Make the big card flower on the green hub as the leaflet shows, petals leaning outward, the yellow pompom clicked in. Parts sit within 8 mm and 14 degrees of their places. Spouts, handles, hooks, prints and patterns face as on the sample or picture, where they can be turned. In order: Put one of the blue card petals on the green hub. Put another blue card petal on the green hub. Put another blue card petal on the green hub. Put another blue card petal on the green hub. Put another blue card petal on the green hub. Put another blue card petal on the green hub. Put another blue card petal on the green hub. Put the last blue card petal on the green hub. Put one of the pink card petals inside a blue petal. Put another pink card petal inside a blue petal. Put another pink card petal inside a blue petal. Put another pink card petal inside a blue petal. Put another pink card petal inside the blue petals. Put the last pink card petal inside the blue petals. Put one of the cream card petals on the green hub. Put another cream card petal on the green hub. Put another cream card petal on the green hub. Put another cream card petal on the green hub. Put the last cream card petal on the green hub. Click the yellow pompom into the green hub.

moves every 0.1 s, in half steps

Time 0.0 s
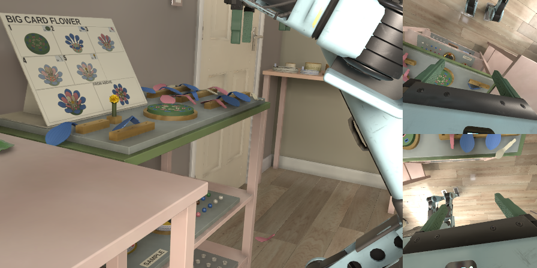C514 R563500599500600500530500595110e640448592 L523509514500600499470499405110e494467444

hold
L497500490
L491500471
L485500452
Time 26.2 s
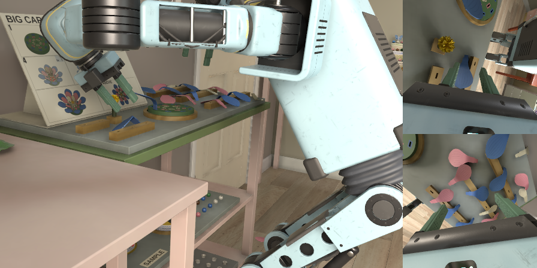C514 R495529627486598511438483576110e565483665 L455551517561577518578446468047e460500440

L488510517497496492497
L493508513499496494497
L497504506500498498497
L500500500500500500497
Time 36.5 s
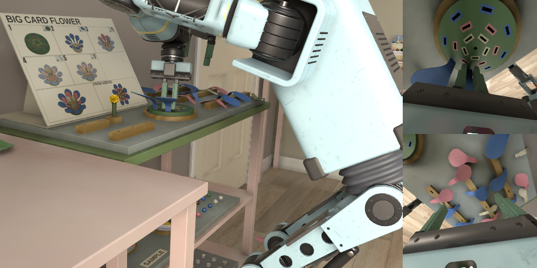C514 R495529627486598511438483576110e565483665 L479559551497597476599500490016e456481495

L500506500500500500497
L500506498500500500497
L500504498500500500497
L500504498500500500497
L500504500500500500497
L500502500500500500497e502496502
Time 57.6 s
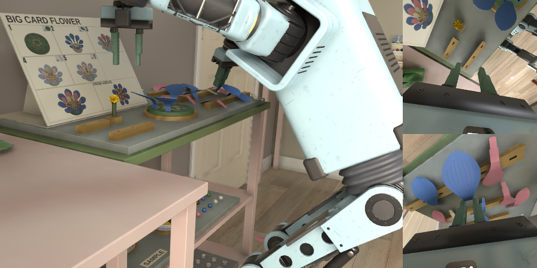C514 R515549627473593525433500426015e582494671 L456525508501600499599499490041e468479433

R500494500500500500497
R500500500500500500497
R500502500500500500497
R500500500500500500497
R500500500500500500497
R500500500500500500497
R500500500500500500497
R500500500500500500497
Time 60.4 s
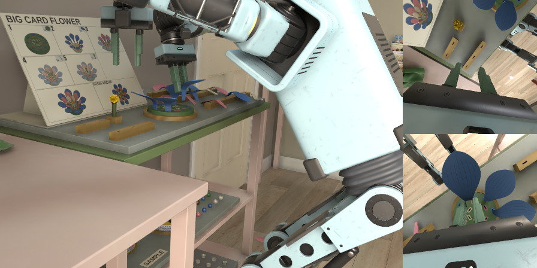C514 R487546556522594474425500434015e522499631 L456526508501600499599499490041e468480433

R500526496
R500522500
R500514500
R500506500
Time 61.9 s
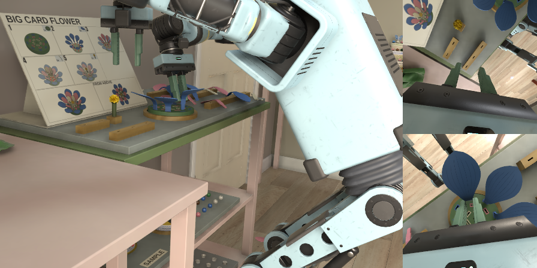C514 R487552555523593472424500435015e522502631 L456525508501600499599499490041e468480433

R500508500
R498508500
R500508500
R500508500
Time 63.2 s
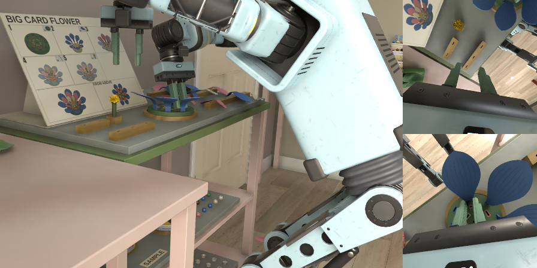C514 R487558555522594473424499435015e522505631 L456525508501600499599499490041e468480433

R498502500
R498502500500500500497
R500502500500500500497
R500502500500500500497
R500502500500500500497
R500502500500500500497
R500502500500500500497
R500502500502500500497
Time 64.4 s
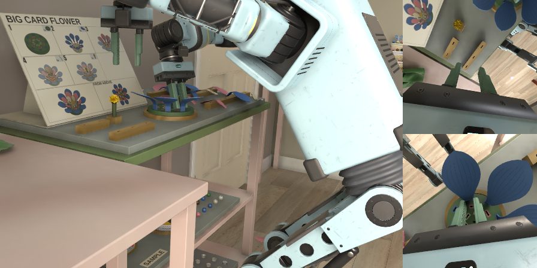C514 R487558555523594473424500435024e522505630 L456525508501600499599499490041e468480433

hold
hold
R500496500
R498486502e502486502
R496474504e502478502
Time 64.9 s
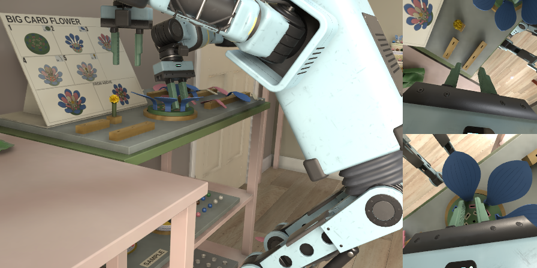C514 R486557555523594473424500435024e522504630 L456525508501600499599499490041e468479433

R495458506
R495444512502500502504
R503438532505498507500
R513440554511494513500
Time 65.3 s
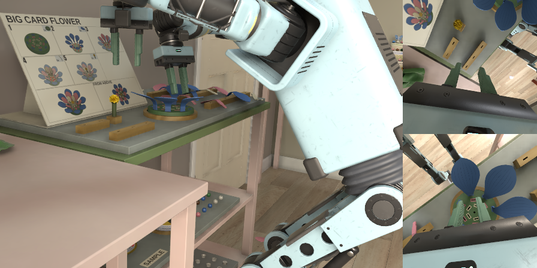C514 R486545559520595475424499435028e523498632 L456525508501600499599499490041e468479433

R526456577514494518500e542456557
R537472592514494518500e559460570
R544486599514494516500
R546492599514494516500
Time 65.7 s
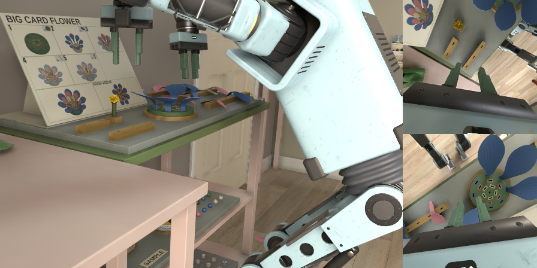C514 R492538575510598485427497432028e535489647 L456525508501600499599499490041e468479433

R548500599514494516500
R548502599514494516500e586496563
R548506599515494514500e592498560
R548508597515494514500e597498552
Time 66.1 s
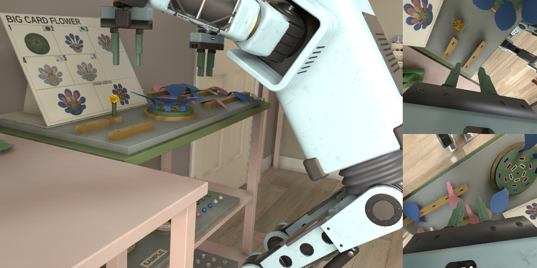C514 R503539597498600496431496428028e555489661 L456525508501600499599499490041e468479433

R548510597515494514500
R548512597515494514500
R549514595515494514500
R547516593513496511500
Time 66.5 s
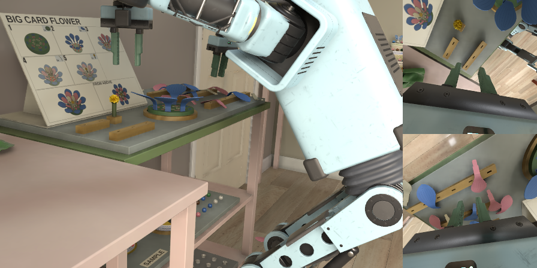C514 R515541621486599507435496424028e579492670 L456525508501600499599499490041e468479433

R544516585513496511500
R538516578513496511500e598514504
R535516570511496509500
R530516559509496507500
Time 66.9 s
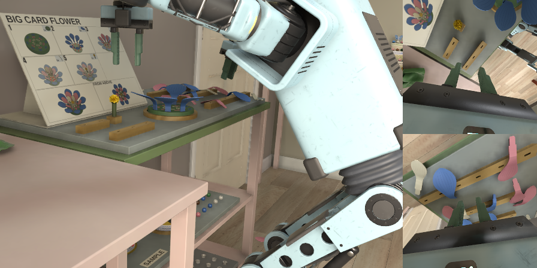C514 R523544637478597515437498422028e601496671 L456525508501600499599499490041e468479433

R525518551509498507500
R520516540509498507500
R515514530507498507500
R510512521506498505500
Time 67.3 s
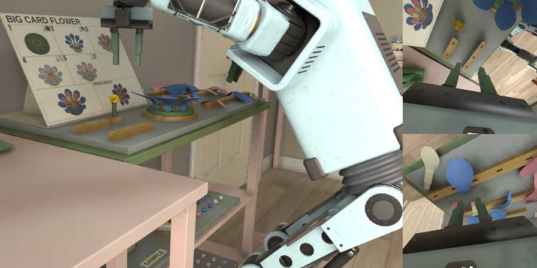C514 R529548647472594521439500421028e613499669 L456525508501600499599499490041e468479433

R505508513504498502500
hold
hold
hold
hold
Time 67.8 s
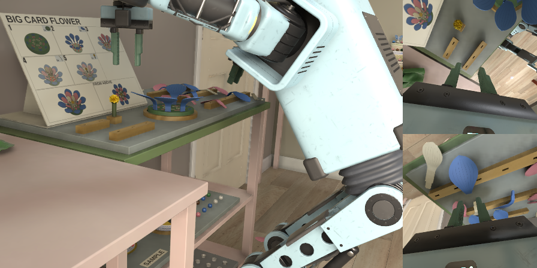C514 R529549649471593522440500420028e615499669 L456525508501600499599499490041e468479433

R496514504
R491526507500502502500
R491530509
R491528507
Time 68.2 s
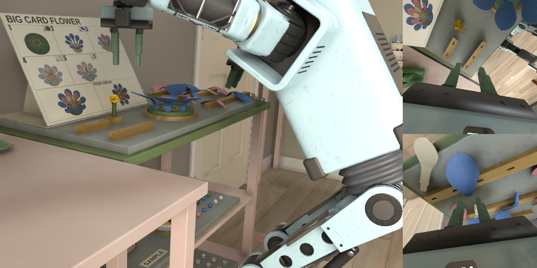C514 R528554651471593522439500421028e615500669 L456525508501600499599499490041e468479433

R493526505
R494522503
R494514503
R496510502
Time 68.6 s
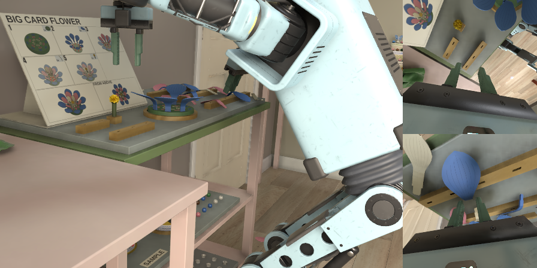C514 R526559651471593522439500420028e613502670 L456525508501600499599499490041e468479433

hold
hold
R500500500500500500497
R500500500500500500497
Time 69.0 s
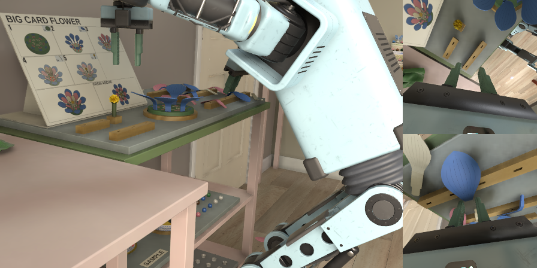C514 R526559651470593522439500420025e613502670 L456525508501600499599499490041e468479433

R500500500500500500497
hold
R500500500500500500497
hold
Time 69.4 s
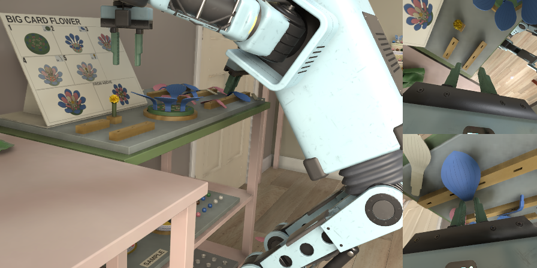C514 R526559651470593522439500420020e613502670 L456525508501600499599499490041e468479433

R500500500500500500497
hold
R500500500500500500497
hold
R500500500500500500497
hold
R500498500500500500497
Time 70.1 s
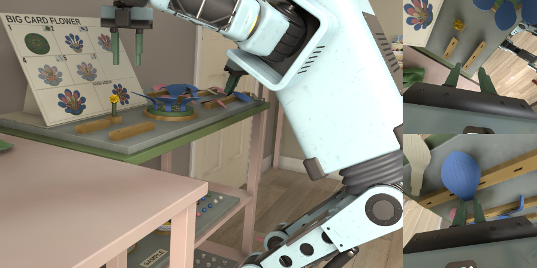C514 R526559651470593522439500420016e613502670 L456525508501600499599499490041e468479433

R500492500500500500497
R500486500500500500497
R500478500500500500497
R500472500500500500497
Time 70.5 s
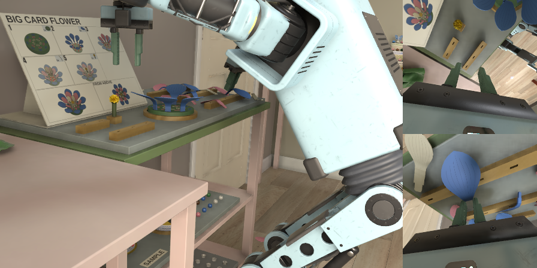C514 R526555651470593522439500420016e613501670 L456525508501600499599499490041e468479433

R500470500500500500497
R500472500500500500497
R500476500500500500497
R500480500500500500497
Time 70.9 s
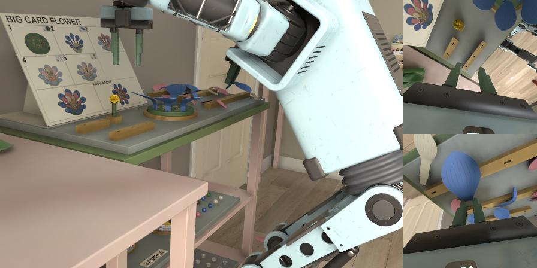C514 R526550651470593522439500420016e614500669 L456525508501600499599499490041e468479433

R500488500500500500497
R500496500500500498497
R500500500500500500497
R500502500500500500497
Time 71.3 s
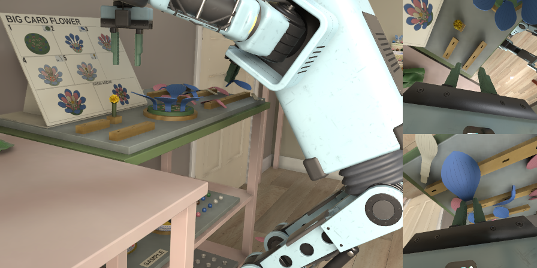C514 R526548651471593522439500420016e613500670 L456525508501600499599499490041e468479433

R502502500500500500497
R500500500500500500497
R500500500500500500497
R500500500500500500497
R498498498500500498497
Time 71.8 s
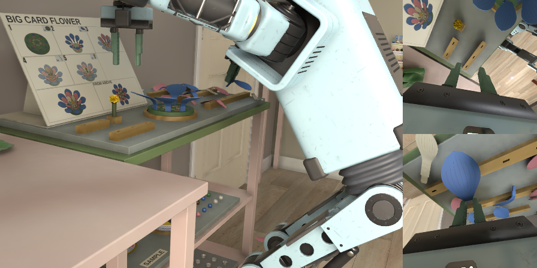C514 R526549651471593522439500420016e613500669 L456525508501600499599499490041e468479433

R493492485501496494497
R487484469499492490497e455482509
R481480450497490486497
R474478435498490484497
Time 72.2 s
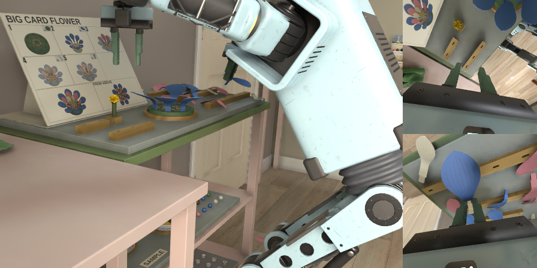C514 R524546647475595521443503418016e604497671 L456525508501600499599499490041e468479433

R468480420496490481497
R461480410494488479497
R460482403494486479500e371470481 Le500500502
R460484401494486479500
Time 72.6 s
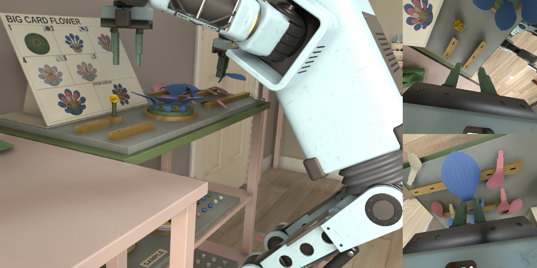C514 R517542629487598516451508413016e578491670 L456525508501600499599499490041e468479433

R462486402494486479500
R462490402492486479500
R460494401492486481500e393488445
R460494401492486481500e400490438
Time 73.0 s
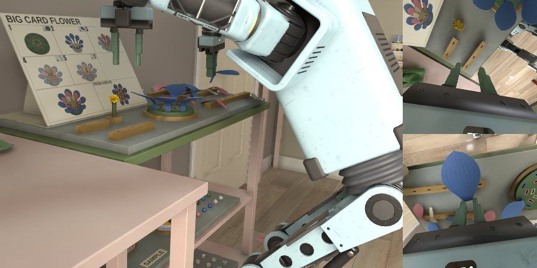C514 R508539607502599511462511408016e552488659 L456525508501600499599499490041e468479433

R460496399490484481500e405496430
R460500401490484479500e413502427
R461504406490486481500
R465510408490486481500
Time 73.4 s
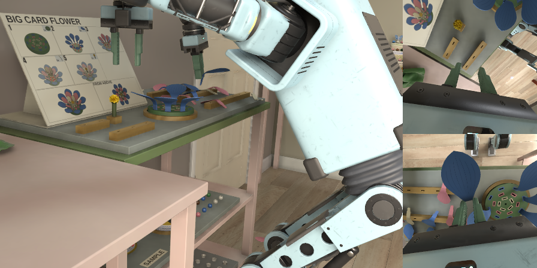C514 R498539583518598505475509403016e532488643 L456525508501600499599499490041e468479433

R468514418490488483500
R473520431489488485500
R478526443489490487500e467524450
R484532456489490487500e472524455
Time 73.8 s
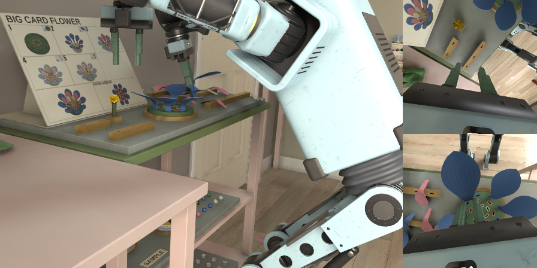C514 R492543567531595499485504401016e522494629 L456525508501600499599499490041e468479433

R492534475493492489500
R497534490495494493500
R500530498
R500520500
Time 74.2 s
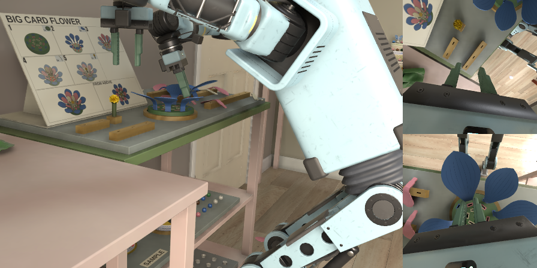C514 R491550563536593497490501400016e519499625 L456525508501600499599499490041e468479433

R500512500
R500506500
hold
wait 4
R500502500
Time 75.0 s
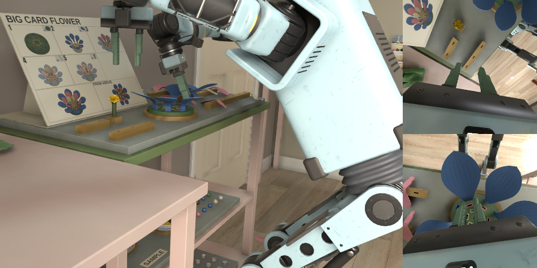C514 R491552563536593497490501401016e519500625 L456525508501600499599499490041e468479433

R500506500
R500508500
R500506500498500500500
R500506500
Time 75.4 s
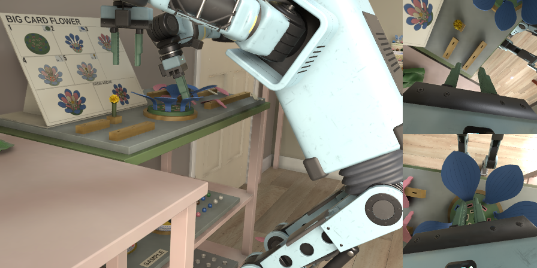C514 R491553563536593497490501400016e519501625 L456525508501600499599499490041e468479433

R500508500
R500510500
R500510500
R500510500502500502500
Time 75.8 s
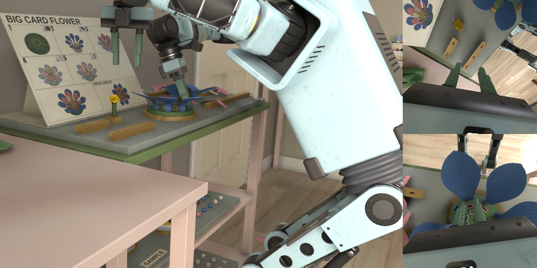C514 R491555563536593496490500401016e519502625 L456525508501600499599499490041e468479433

R500512500502500504500
R500512500
R500512500
R498510500500502500497
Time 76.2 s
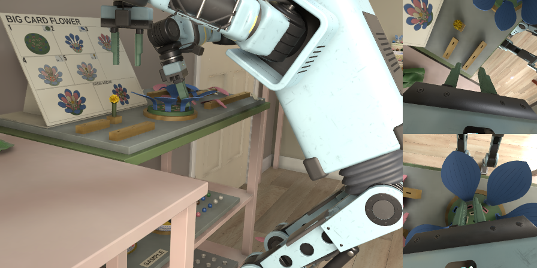C514 R491557563535594497490500400016e520503626 L456525508501600499599499490041e468479433

R498508500500502500497
hold
R500504500
R500502500500500500497
R500502500500500500497
R500500500500500502497
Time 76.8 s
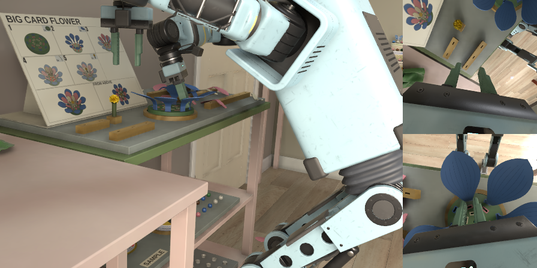C514 R491558563535594496489500401016e520504626 L456525508501600499599499490041e468479433

R500500500500500502497
R500500500500500500497
R500500500500500500497
R500500500500500500509
hold
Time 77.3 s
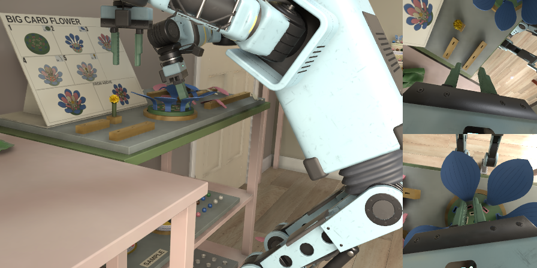C514 R491558563534594496489500401021e520504626 L456525508501600499599499490041e468479433

hold
hold
hold
R498490500
R496476500e498480498
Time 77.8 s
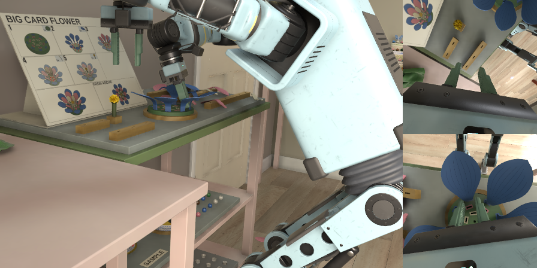C514 R491557563535594496489500401025e520503626 L456525508501600499599499490041e468479433

R492458501
R490446503500500502500
R489442513503502510500
R491446531506502519540
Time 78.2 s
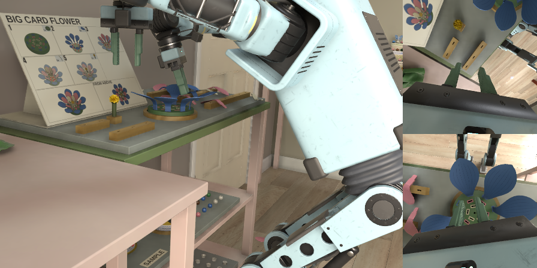C514 R489546565531595497489501401025e520497626 L456525508501600499599499490041e468479433

R494458562508504525540e531458549
R499472588507504527540e549464571
R506484603507504527528e562480583
R507494605507504527500e570488584
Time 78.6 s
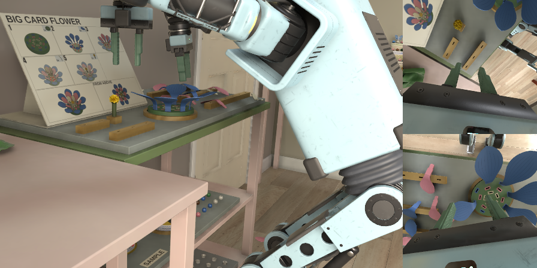C514 R488539582512599502485504401075e530489641 L456525508501600499599499490041e468479433

R509500605507504527500
R509502605507504527500
R512508604508504525500
R512508604506504525500e591508557
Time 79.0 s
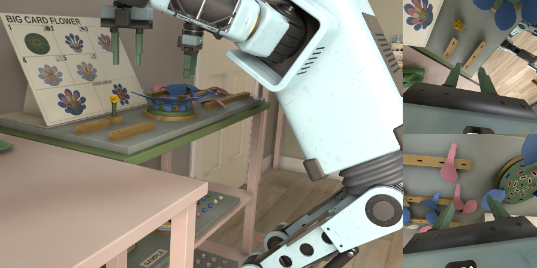C514 R490540602494600507482505402075e548490657 L456525508501600499599499490041e468479433

R512510604506504525500
R512512604506504525500
R512514604506504523500
R512512604506504525500
